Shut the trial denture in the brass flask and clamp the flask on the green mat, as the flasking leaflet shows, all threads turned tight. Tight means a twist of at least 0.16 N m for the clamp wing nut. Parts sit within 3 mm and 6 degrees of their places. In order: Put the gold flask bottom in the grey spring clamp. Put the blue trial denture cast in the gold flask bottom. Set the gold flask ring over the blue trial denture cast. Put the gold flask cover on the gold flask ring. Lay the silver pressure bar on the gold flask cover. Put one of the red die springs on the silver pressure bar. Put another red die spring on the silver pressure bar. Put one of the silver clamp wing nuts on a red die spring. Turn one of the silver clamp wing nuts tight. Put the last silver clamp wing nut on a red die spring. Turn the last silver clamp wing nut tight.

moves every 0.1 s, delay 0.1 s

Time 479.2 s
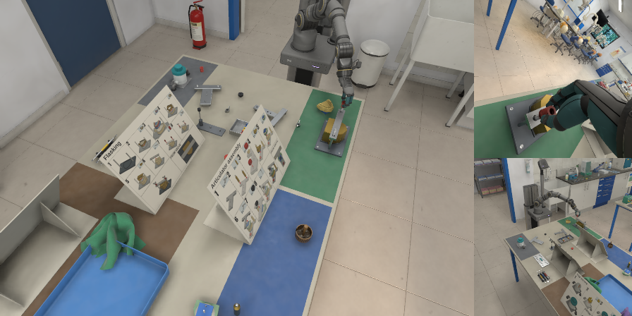C551 R616724506501600500511500401013t513525605i517551605m504551605e607665609

R499515500
R499513501
R499511501
R499507500
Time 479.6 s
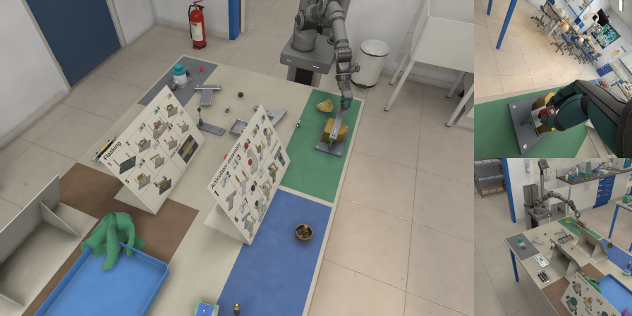C551 R616728505501600500511500401013t513525605i517551605m504551605e607666608

R499504500
R499502500
hold
hold
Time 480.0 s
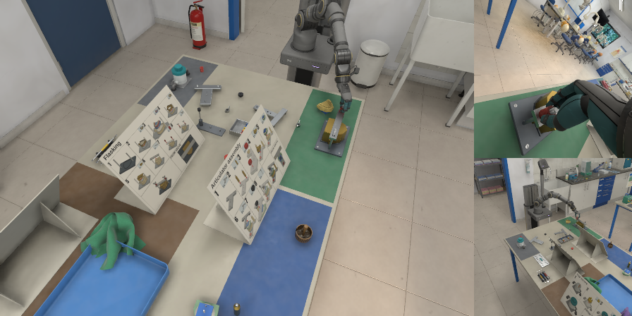C551 R616730505501600500511500401013t513525605i517551605m504551605e607666608

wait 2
Rt500504499i500498500m500499500
Rt500499500i500499500m500499500
Ri500501500m500501500
Rt500498500i500502500m500502500
Rt500498500i500503500m500503500
Rt500497500i500503500m500503500
Rt500493500i500508500m500509500
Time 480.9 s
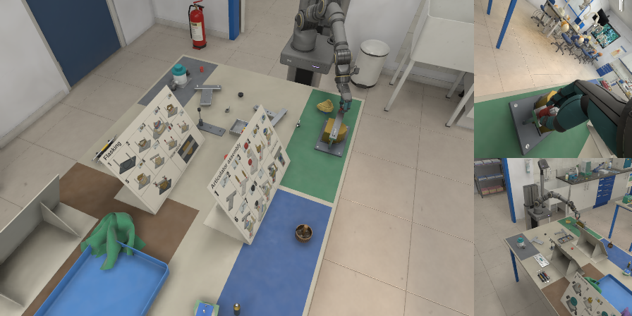C551 R616730505501600500511500401019t513522605i518555605m504554605e607666608

hold
Rt500496500
hold
hold
hold
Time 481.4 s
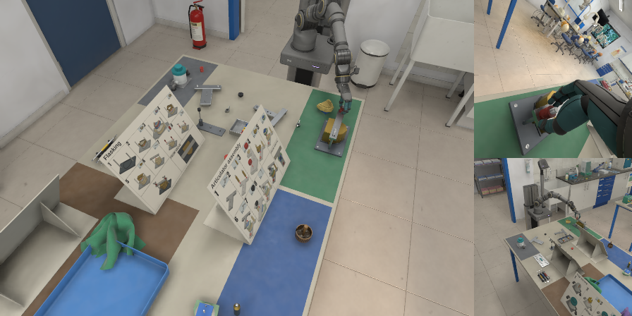C551 R616730505501600500511500401033t512516605i518562605m504562606e607666608

R499495501
R499488501
R499479500
R499472500
R499467500
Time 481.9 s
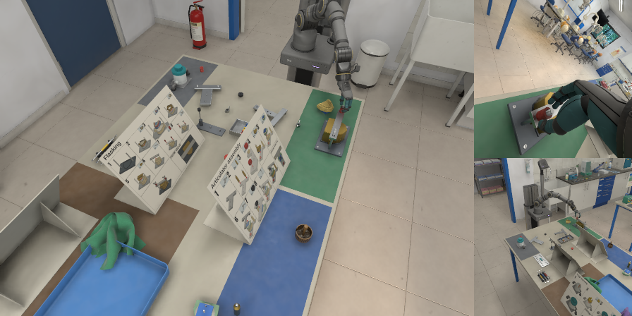C551 R616725505501600500511500401033t512516605i518562605m504562606e607665609

R499466501
R499470501
hold
hold
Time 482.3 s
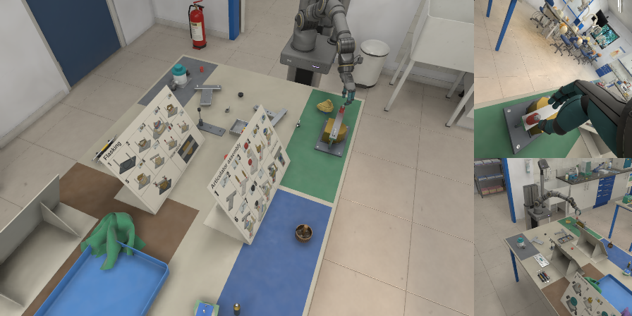C551 R616715506501600500511500401033t512516605i518562605m504562606e607664610

R499497500
hold
hold
R484500503500501500500t500499500i500502500m500502500
R468501506500503500500
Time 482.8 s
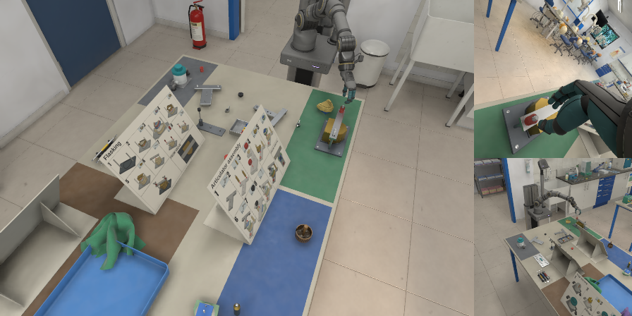C551 R616715505501600500511500401033t512516605i518562605m504562606e606664610

R449502511500506500500
R438503515500507500500
R433504519500508500500
R430504521500508500500
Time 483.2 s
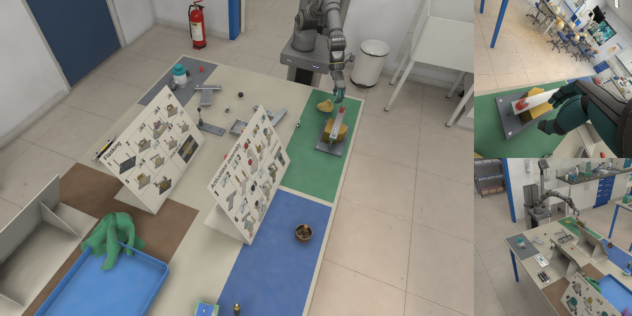C551 R601716509501600500505500400035t512516605i518564605m504564606e600659613

R431503524500508500500e482486514
R431504527501508500500
R433504530501509500500
R434504532501509500500
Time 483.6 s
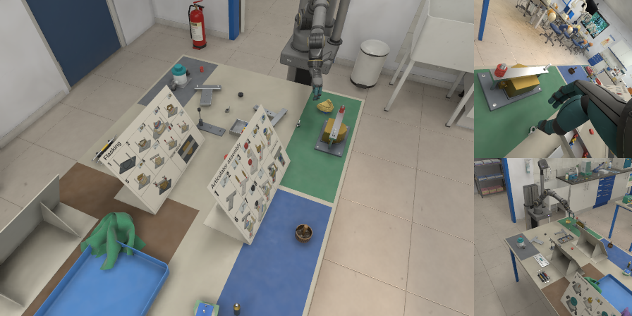C551 R579717516501600500496500400035t512516605i518564605m504564606e594654618

R435504535500509500500
R437504538500509500500
R439504541500509500500
R441504543500509501500
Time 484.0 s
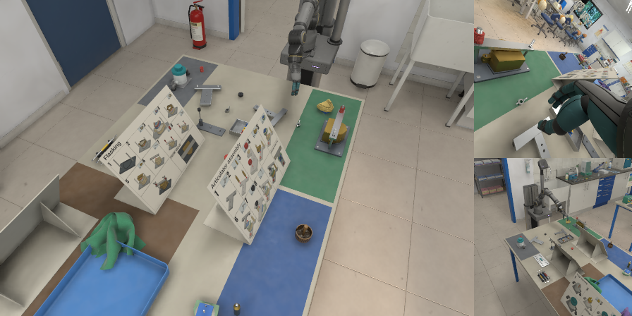C551 R559719527501600500486500401035t512516605i518564605m504564606e588651624

R443504545501509501500
R444504548501509500500
R446504549501509500500
R446505549500510500500
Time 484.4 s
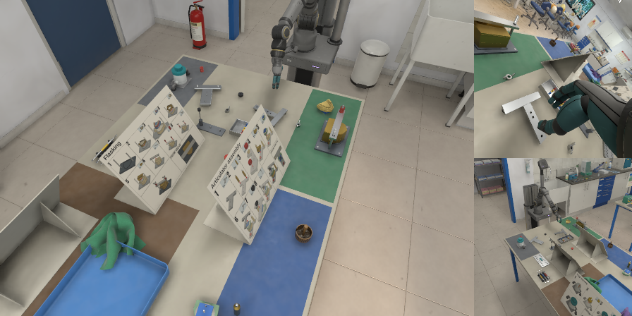C551 R540720542501600500476500403035t512516605i518564605m504564606e584648630

R444505546500510500500
R441505542500510500500
R437505537501510500500
R435506533501510500500
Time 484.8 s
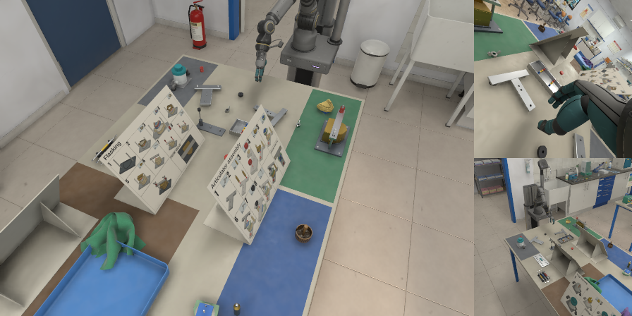C551 R522722556501600499466500406035t512516605i518564605m504564606e579647634

R434506532501510500500
R435506533500509500500
R436505536500509501500e473515496
R438505538500509501500e473515497
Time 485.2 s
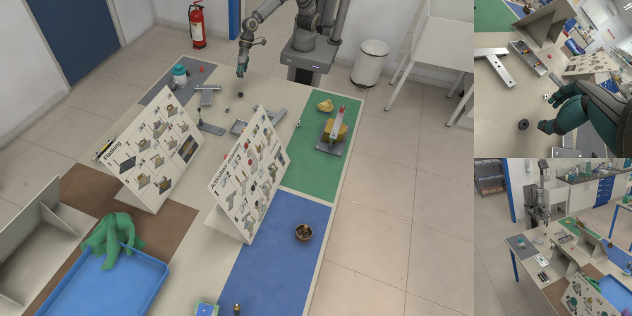C551 R502724566501600500456501410035t512516605i518564605m504564606e570651632

R440505541500509501500
R441505543500509501500
R443505545500509501500
R445505548500509500500
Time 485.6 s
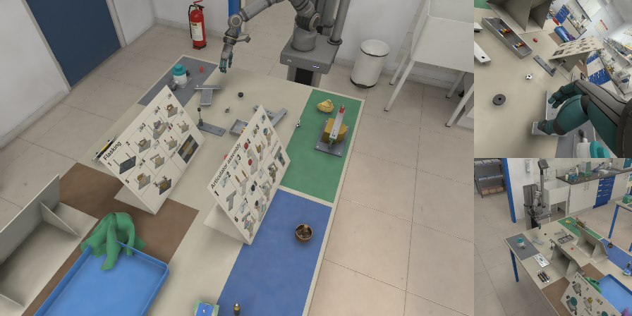C551 R482725579501600500447501415035t512516605i518564605m504564606e561657633

R447505550500509500500
R449505553500509500500
R452505554500509501500
R454505556500509501500
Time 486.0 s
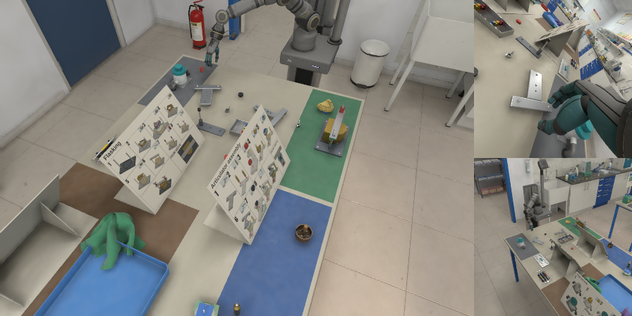C551 R465727595501600500439501421035t512516605i518564605m504564606e551663637

R458507556500508501500
R462509554500507500500
R471516542500505500500
R481524528
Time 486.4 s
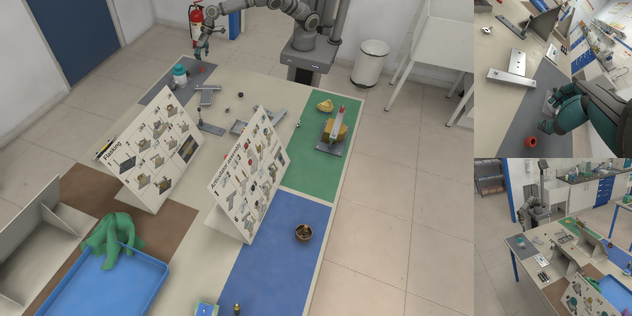C551 R452729613501600500433501426035t512516605i518564605m504564606e543671643

R491529515
R496529506
R499521502
hold
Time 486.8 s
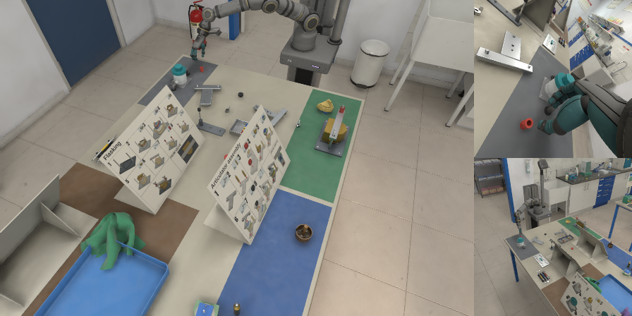C551 R448738618501600500431501427035t512516605i518564605m504564606e540675645

hold
hold
hold
hold
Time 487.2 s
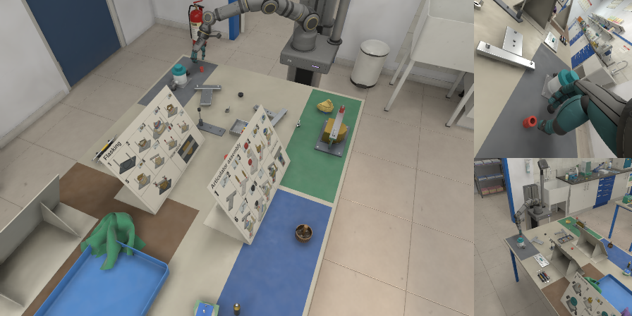C551 R448740619501600500431501427035t512516605i518564605m504564606e540675645

hold
hold
R501500499
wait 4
R503510502500500501500
R505521504
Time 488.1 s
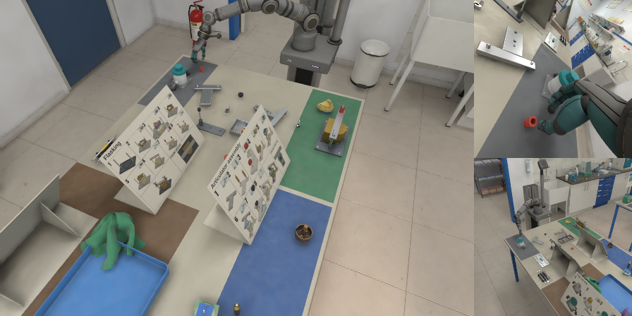C551 R448740618500600500431500427035t512516605i518564605m504564606e540675644

R505528505
R503528503
R501524501e496509497
R500520500
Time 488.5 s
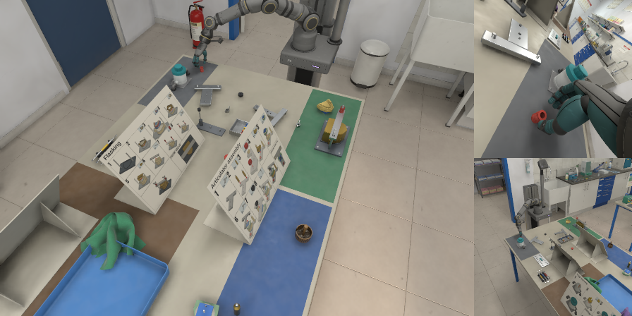C551 R450749620500600500431500427035t512516605i518564605m504564606e539676645

R500516500
R500512500
R500508500
hold
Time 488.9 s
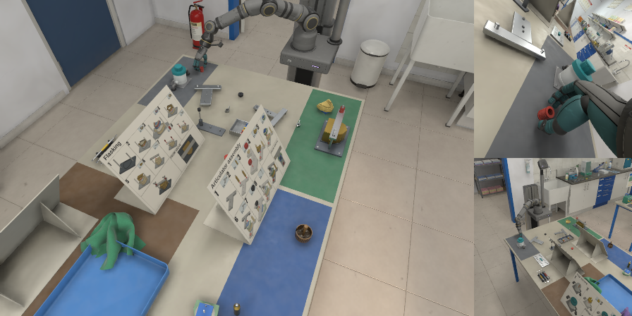C551 R450754620500600500431500427035t512516605i518564605m504564606e538678644

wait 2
Rt500504500i500497500m500497500
Rt500506500i500495500m500494500
Ri500495500
Rt500505500i500495500m500494500
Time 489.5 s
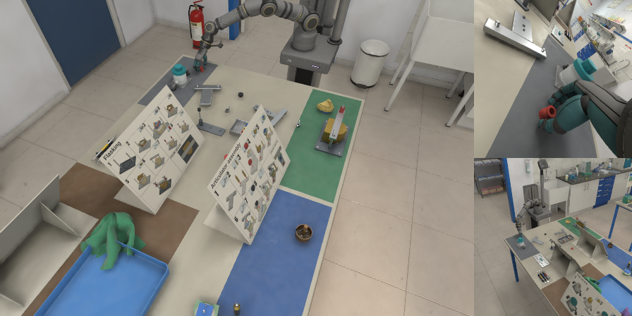C551 R450754620500600500431500427028t512520605i518560605m504560606e538679644

Rt500505500i500495500m500494500
Ri500495500m500494500
Rt500504500i500495500m500494500
Rt500505500i500495500m500494500
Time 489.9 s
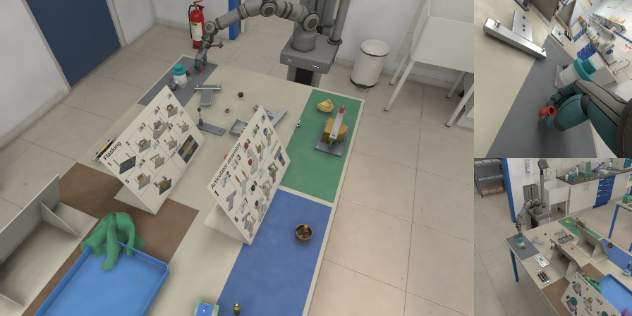C551 R450754620500600500431500427016t513525605i518554605m504553606e538679644

Rt500500499
Rt501505499i500497499m500499499
Rt501510497i500496498m500498498
Rt501514496i500495498m500498498
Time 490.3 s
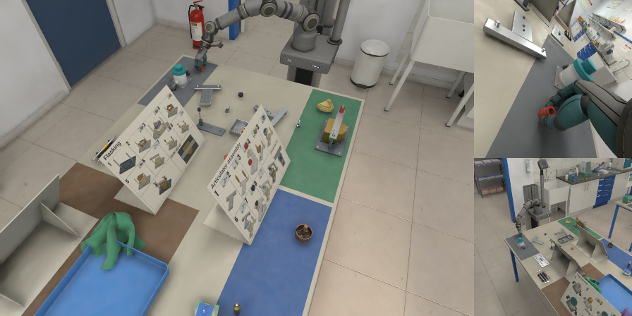C551 R449754620500600500431500427014t513525605i518552606m504550606e538679644

R500498499t501512496i500494498m500497498
R500491499i499492498m500496498
R500480499
R501465500500501500500t501510497
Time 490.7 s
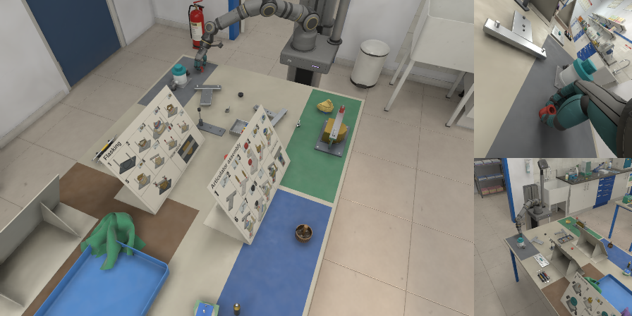C551 R449753620500600500431500427012t513527604i518553606m504551605e539678644

R502452499500502500500
R505443492500504500500
R510442482500504500500
R519450467
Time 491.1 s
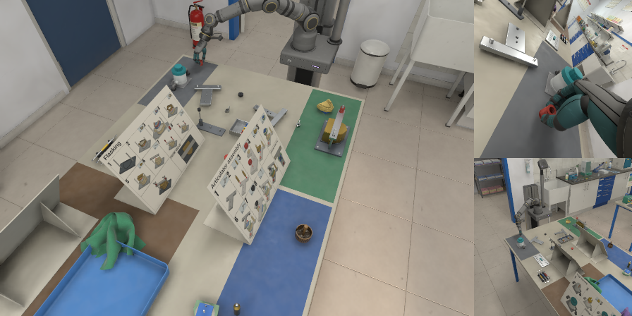C551 R450738619500600500430500429012t513527604i517553606m504551605e543670643

R527462455500501500500
R533473447500498500500
R537481443500497500500
R540484443500496500500
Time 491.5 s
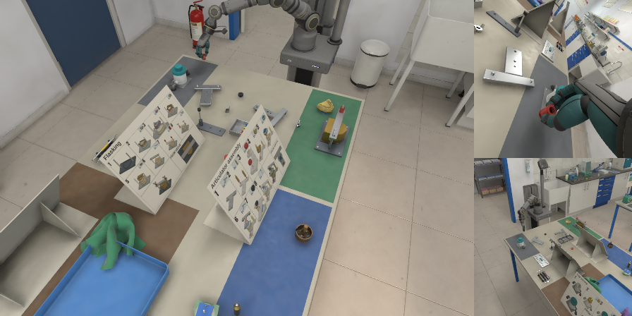C551 R458726605499600500429499430012t513527604i517553606m504551605e552662637

R543485444500496499500
R545485446500496499500
R547486447500496500500
R549486449500496500500
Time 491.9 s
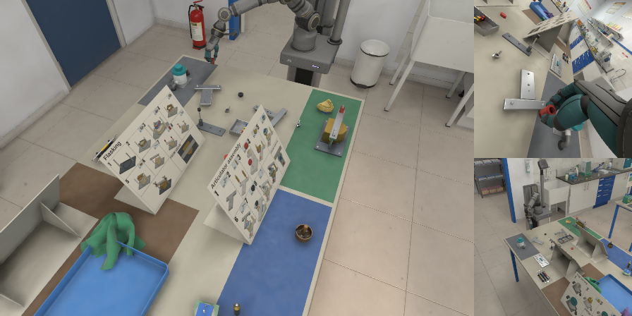C551 R472721587500600500432500427012t513527604i517553606m504551605e561656632

R551486451500496500500
R553486454500495499500e532488491
R554486456500495499500
R556485458500496500500
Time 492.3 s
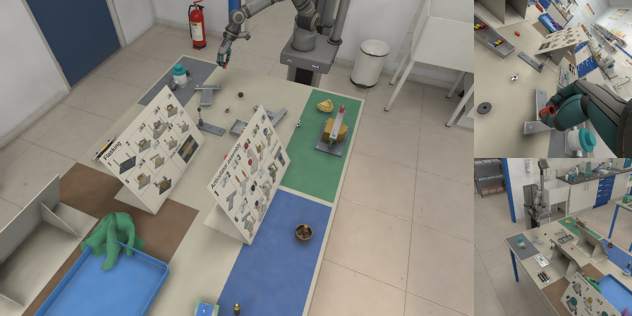C551 R488717572499600500435500424012t513527604i517553606m504551605e572652629

R556485460500496500500
R555486465500496500500
R552487469500496499500
R548488474500496499500t500510497m500496499
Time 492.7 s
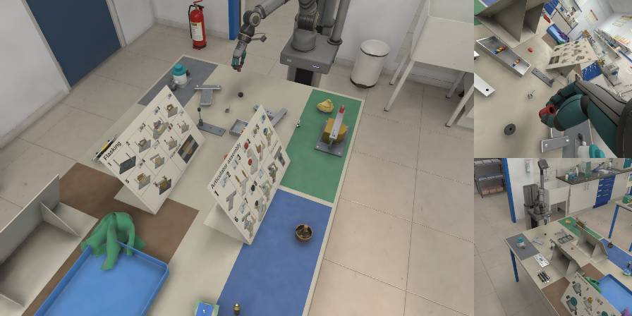C551 R506712559499600500439499421012t513527604i517553606m504551605e581649629

R542490479
R529493486
R515496492500499500500
hold
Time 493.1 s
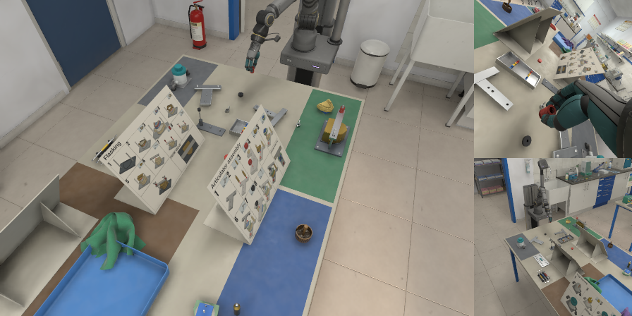C551 R519709553500600500441500419012t512527604i517552606m503551606e586647630

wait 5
R499500501
hold
hold
hold
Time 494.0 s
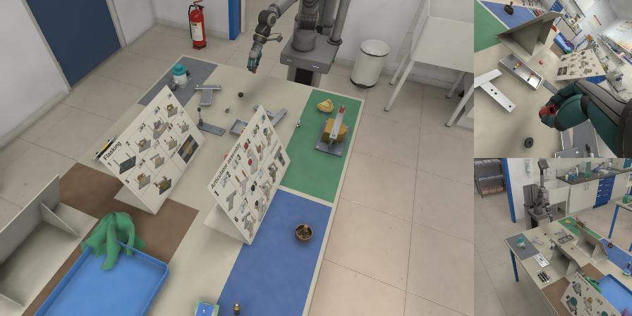C551 R519709552500600500442500419012t512527604i517552606m503551606e586647630

hold
B501506500
B503516500
B505529501
Ri500491497 B507540501
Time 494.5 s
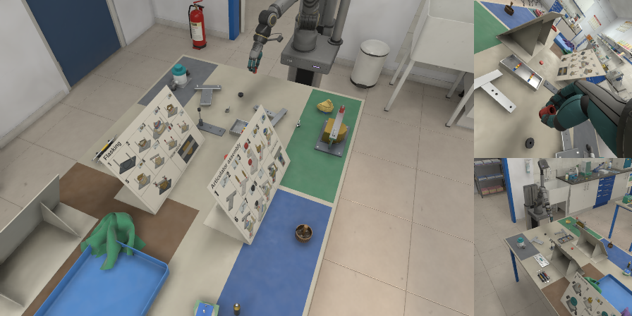C551 R522709550500600500442500419012t512527604i517552606m503551606e591647627

B509550501
B511557501
B512563502
B512567502
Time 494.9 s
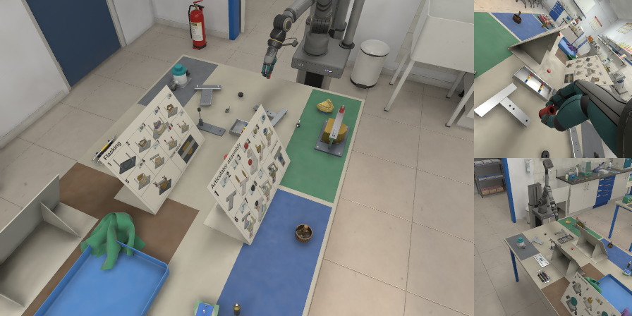C551 R541709538500600500442500419012t512526604i518552605m503550606e610647614

B512569502
B512568501
B512565501
B511559501
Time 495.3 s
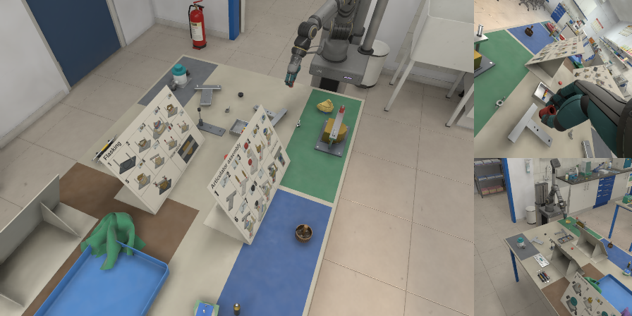C551 R565709521499600500442500418012t512526604i518552605m503550606e633647598

B509551502
B507542501
B506531501
B504519500
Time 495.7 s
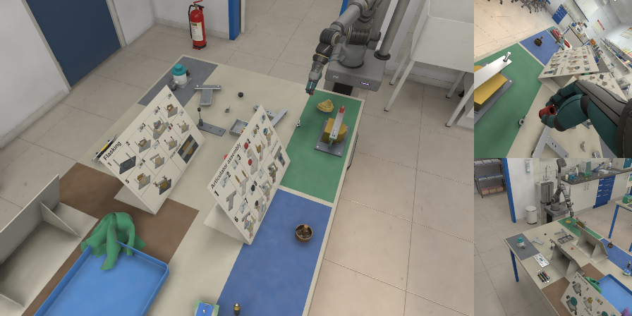C551 R582709510499600500443500418012t512526604i518552605m503550606e649647588

hold
hold
hold
hold
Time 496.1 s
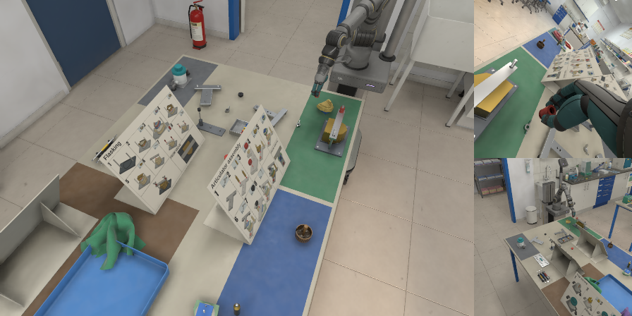C551 R584709508500600500443500418012t512526604i518552605m503550606e650647587

R504501486
R507503471
R513505453500499500500
R518506442
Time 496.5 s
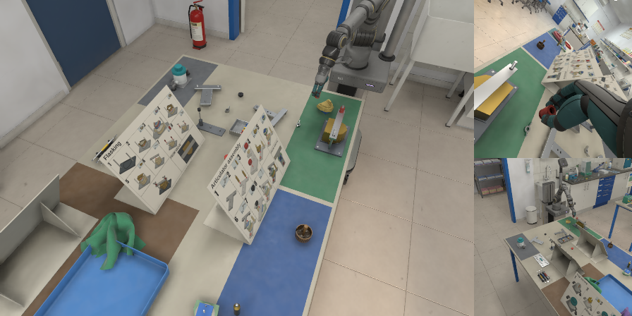C551 R586710503500600500443500418012t512526604i518552605m503550606e650650582

R523506436
R526506435499499500500
R526506440
R524506447
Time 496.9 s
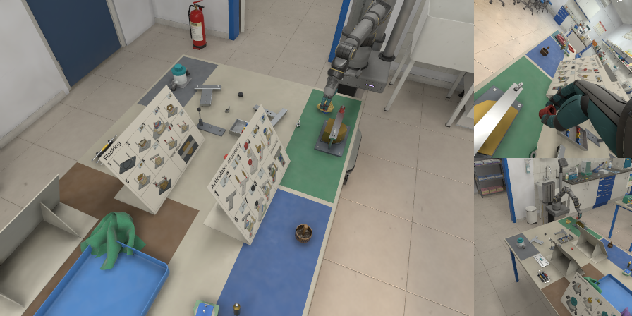C551 R593712483500600500443500418012t512526604i518552605m503550606e650660569

R520508459499499500500
R515511471
R509515483
R504517492
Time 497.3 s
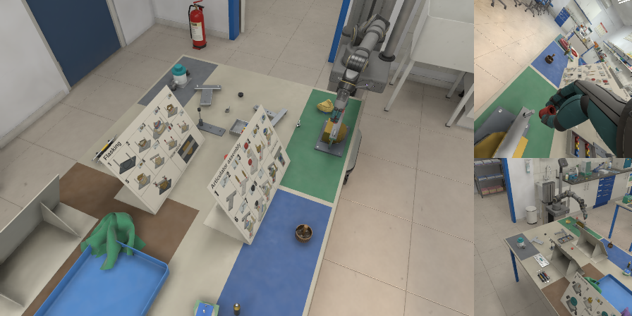C551 R599715470500600500444500417012t512526604i518552605m503550606e649669562

R501513498
R500508500
hold
hold
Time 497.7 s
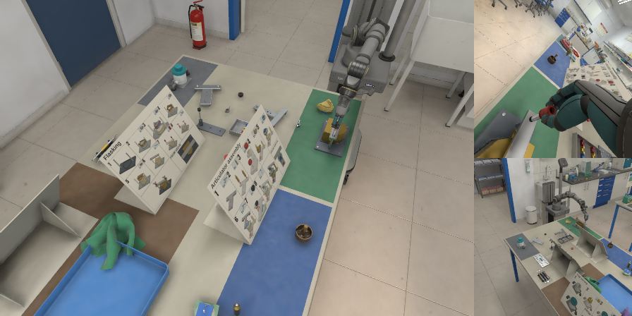C551 R600719469500600500444500417012t512526604i518552605m503550606e649670562

hold
R498501501
R498502501500500499500
R498503501t502510498i499491497
R499504501
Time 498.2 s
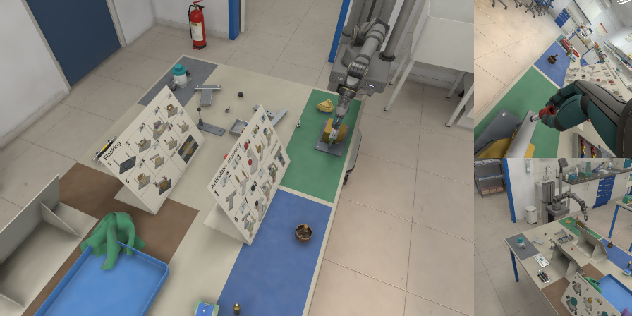C551 R600719469500600500444500417012t512526604i518552605m503550606e649670562

R499505501
R499506501
R500509500
R500512500
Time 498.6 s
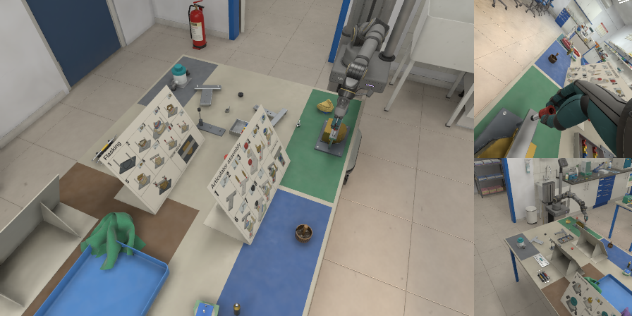C551 R600721469501600500444500417012t513526605i517552605m503550605e649670562

R500514500
R500514501
R500515501
R500514500
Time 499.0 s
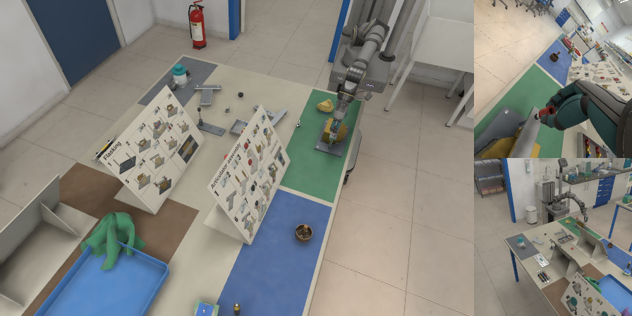C551 R600726469501600500444500417012t513526605i517552605m503550605e649671561

R500512500
R499509500
R499506501
R499504501
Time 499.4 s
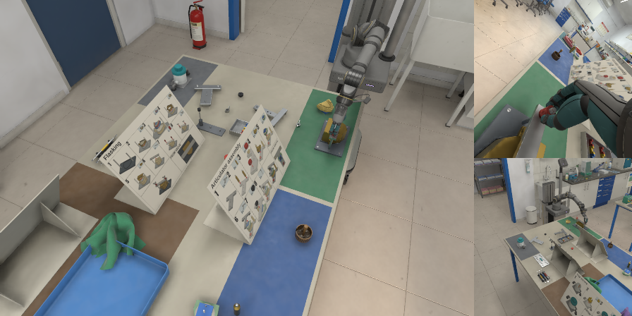C551 R600729469501600500444500417012t513526605i517552605m503550605e649672561

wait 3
Rt500506499i500496499m500499500
Rt500499500i500499500m500500501
Ri500501500m500501500
Rt500498500i500502500m500502500
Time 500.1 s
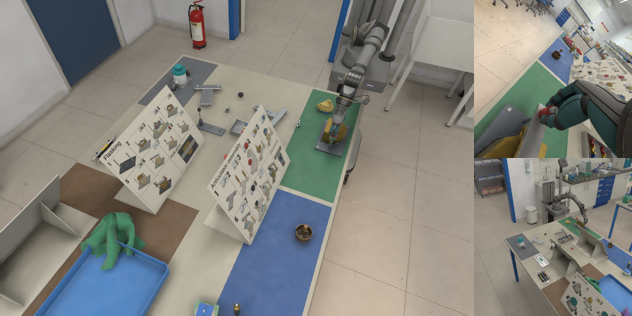C551 R600730469501600499444500417015t512524605i517553606m503551606e649672561

Rt500498500i500502500m500503500
Rt500497500i500503500m500503500
Rt500493500i500508500m500509500
Rm500509500
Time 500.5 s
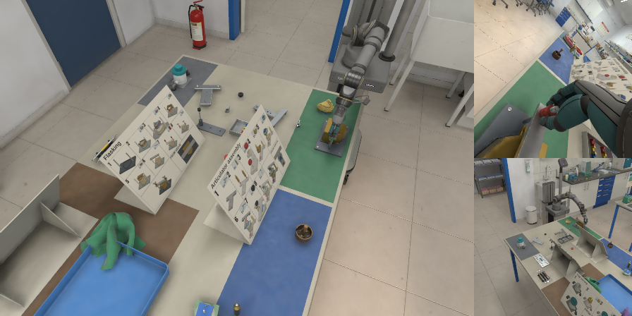C551 R600730469501600500444500417023t512521605i518557606m503555606e649672561

hold
Rm500503499
hold
hold
hold
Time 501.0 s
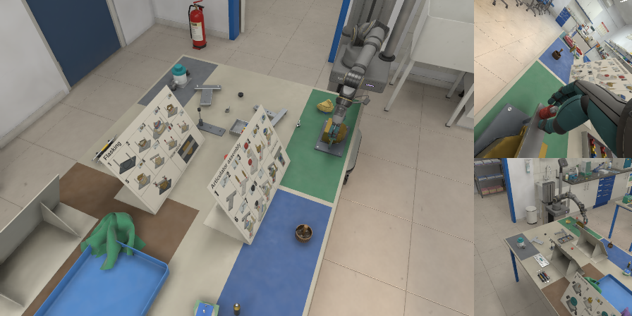C551 R600730469501600500444500417033t512517605i518562606m503562605e649672561

hold
R500493500
R500482500
R503468501500498500500
R507457502500495500500
R516458504500490500500
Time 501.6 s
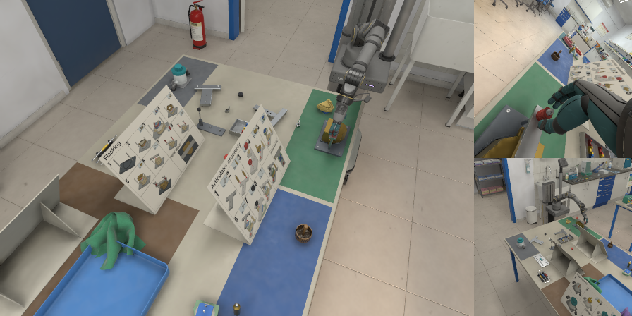C551 R600724469501600500445500416033t512517605i518562606m503562605e649670562

R526467506500484500500
R534480508500479500500
R538488509500476500500
R538492509501475500500
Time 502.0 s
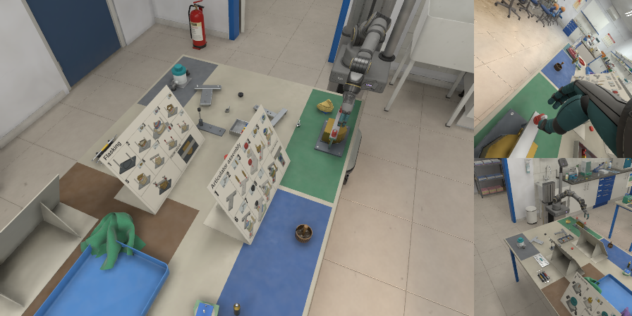C551 R608714471500600499460500408033t512517605i518562606m503562605e651662567

R538494510501475500500
R537495511501475500500
R537495512500475499500
R536494513500475499500
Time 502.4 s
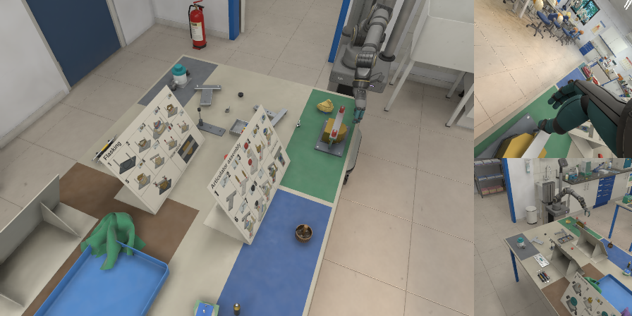C551 R621712474500600500487500401033t512517605i518562606m503562605e651657573

R536494514500476499500e502488514
R535494514500476500500e503489513
R534494515500476500500e502491511
R532494515500476499500e500492510
